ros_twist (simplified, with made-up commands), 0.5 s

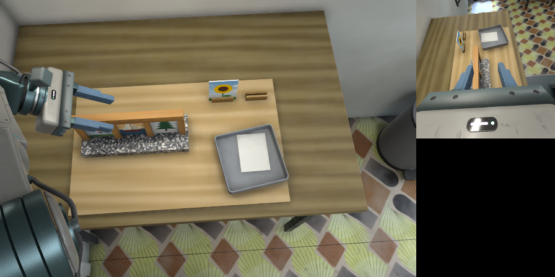R 581 19 237, 1 -79 -61, -100 -1 -1, 50. Base. Camera 257 -158 893, 37 -2 -93, -6 -100 0

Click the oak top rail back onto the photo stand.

finished: true
